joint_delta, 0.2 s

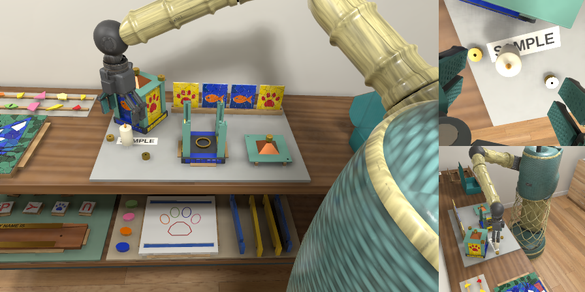R joints 116 14 51 82 123 65 -58, 835 16 978, 0 0 -100, -94 -34 0, 101. Torso joints 636. Camera 102 356 1512, 53 -56 -64, -68 -73 7

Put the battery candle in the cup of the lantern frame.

R483494492495484482506460
